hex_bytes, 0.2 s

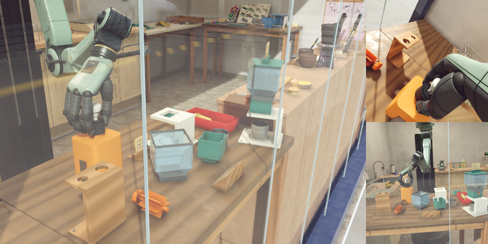R -215 338 830, 0 100 1, -46 1 -89, 39, tips 20 26 149, 28 85 150, 5 84 150, -16 79 145. Camera 490, 0 37 93, 100 -1 0

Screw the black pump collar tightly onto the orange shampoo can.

8037EE8077F380744A91B8007A77FF7FF84480080085380180086E800
